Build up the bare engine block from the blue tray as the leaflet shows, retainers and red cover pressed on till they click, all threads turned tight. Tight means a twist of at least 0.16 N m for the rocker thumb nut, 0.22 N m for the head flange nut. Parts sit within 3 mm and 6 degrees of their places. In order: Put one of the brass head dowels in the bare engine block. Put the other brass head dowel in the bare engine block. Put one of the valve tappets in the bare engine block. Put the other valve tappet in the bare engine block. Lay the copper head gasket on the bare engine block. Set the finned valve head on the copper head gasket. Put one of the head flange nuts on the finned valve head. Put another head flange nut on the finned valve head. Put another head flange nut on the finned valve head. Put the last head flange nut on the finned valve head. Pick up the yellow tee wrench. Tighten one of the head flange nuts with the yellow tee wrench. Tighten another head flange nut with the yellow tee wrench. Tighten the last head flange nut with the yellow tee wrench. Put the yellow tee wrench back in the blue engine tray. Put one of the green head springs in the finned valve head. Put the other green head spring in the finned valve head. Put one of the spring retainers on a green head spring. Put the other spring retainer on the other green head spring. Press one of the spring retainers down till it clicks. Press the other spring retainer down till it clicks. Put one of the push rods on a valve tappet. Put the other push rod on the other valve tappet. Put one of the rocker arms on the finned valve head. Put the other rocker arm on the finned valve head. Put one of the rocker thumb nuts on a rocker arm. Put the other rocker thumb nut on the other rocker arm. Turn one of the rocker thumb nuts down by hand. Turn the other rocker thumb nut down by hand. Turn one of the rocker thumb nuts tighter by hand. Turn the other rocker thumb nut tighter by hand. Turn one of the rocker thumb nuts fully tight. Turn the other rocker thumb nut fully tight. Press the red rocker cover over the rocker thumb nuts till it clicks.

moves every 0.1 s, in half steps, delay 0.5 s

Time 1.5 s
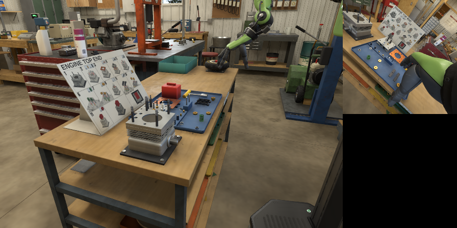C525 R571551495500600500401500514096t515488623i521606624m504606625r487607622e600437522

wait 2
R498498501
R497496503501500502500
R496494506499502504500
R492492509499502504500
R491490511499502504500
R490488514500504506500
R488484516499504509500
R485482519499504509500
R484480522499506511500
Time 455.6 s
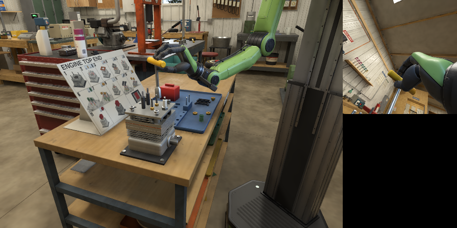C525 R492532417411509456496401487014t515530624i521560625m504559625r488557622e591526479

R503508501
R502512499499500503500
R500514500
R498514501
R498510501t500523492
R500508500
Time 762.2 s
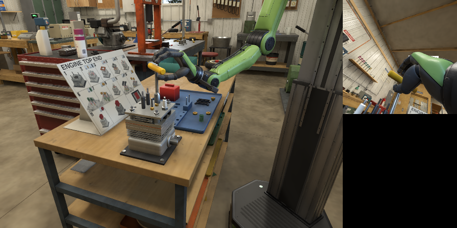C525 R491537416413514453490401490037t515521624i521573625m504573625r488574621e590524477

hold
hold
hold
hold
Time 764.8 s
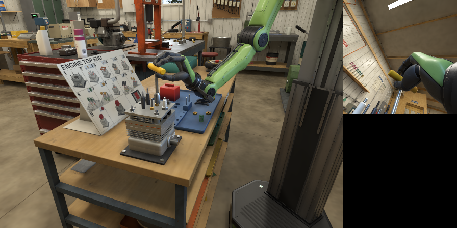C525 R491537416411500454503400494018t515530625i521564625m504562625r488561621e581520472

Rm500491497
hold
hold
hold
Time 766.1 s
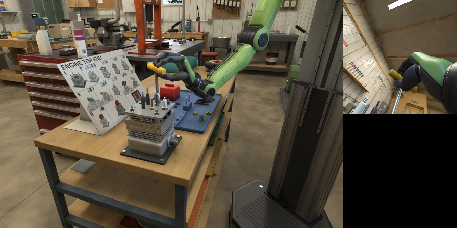C525 R491537416411500454503400494013t516533624i522562625m504561625r487560621e582520472

R491466492505500490500
R486480488509500482500
R483492487512500477500
R485498486513500475500
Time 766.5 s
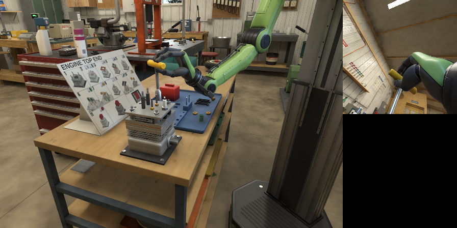C525 R491531416411501454502400494013t517533624i522562625m504560625r487559621e586522474

R488502489513500475500
R491502490513498475500
R496502493512498473500
R500502494512498473500
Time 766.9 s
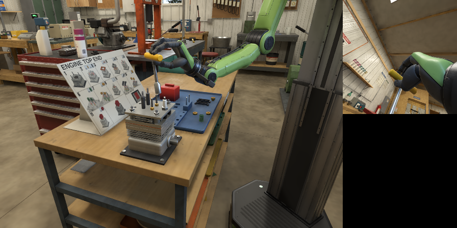C525 R489527414412511454493401490013t516533624i522562625m504561625r487559621e589524476

R505502496513500475500
R508502499513500475500
R513502502513500475500t499528488r501496499
R516502505513500475500
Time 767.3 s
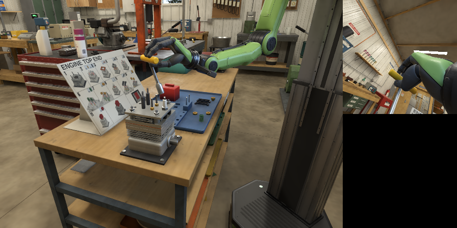C525 R486528411416532456474405480013t516533624i522562625m504561625r487559621e592524477

R521502508515498474500
R524500509514498472500
R529500512512500473500
R532500515513500475500
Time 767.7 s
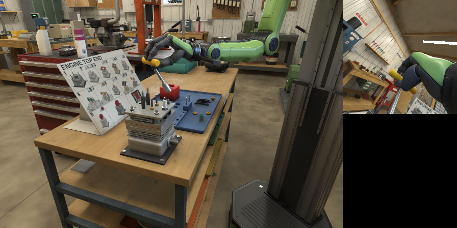C525 R487530411425552459457415471013t516533624i522562625m504561625r487559621e595525478

R536500516513498475500
R540498519513498475500
R545498521513500475500
R545498521513500475500
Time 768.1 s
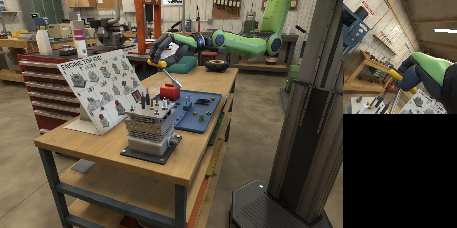C525 R492531413437570465441428462013t516533624i522562625m504561625r488559621e597526478

R537498518510500480500
R528498514508500485500
R515498508
hold
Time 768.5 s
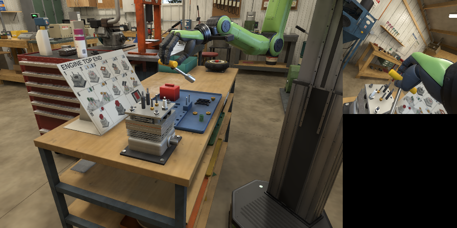C525 R501532417452583472430444456013t516533624i522562625m504561625r488559622e600526479

hold
hold
hold
R495504504503500497500
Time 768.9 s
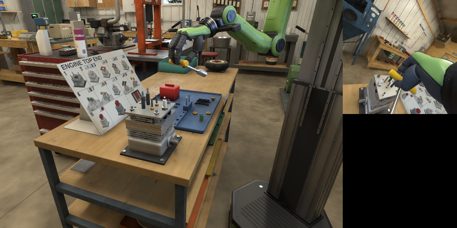C525 R509532421464590477423457452013t516533624i522562625m504561625r488559622e602526480

R492514507504502492500t498528488i498484494r500495498
R486534515506504487500
R483554520507506483500
R481566527509508482500
R483572533509510482500
R482572537509512482500
R484570541509512482500
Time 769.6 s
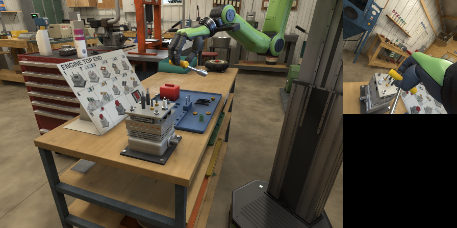C525 R508534422466592479422460452013t515533624i521562625m504561625r488559622e601526480

R485568545509512482500
R485568547510512484500
R488564548510512484500
R490560547508512487500
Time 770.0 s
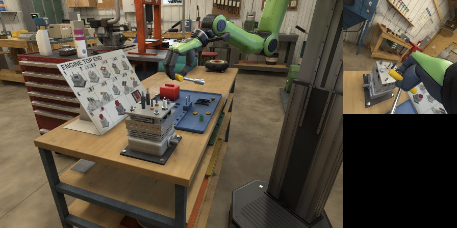C525 R505547427477596486415473455013t515533624i520562625m504561625r487559621e596526484

R494548540507510489500
R496534527506506492500
R498516513
R499504504
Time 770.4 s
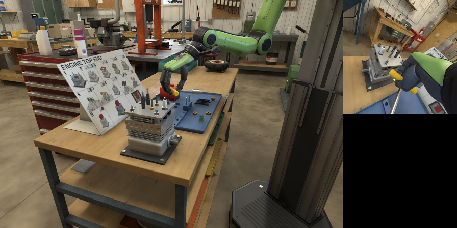C525 R502563436489599494409487461013t515533624i520562625m504561625r487559621e591525488

R501500502r501494498
hold
B500500499
B500500493
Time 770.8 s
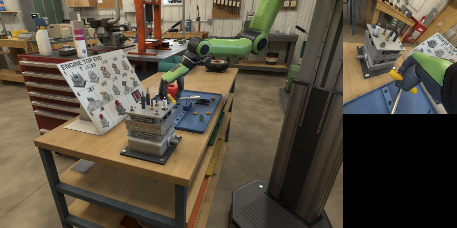C525 R501574445497600499405497468013t515533624i520562625m504561625r487559621e588524491

B500500481
B500500467
R501498502 B500500455
R501498504 B500500444
B500500435
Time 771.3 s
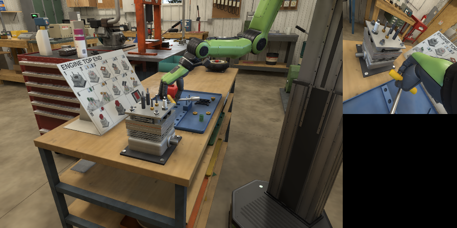C525 R501575445497600500405498468013t515533624i520562625m504561625r487559621e588524492

R501498502 B500500429
B500500425
B500500424
R500498500500502500500 B500500425
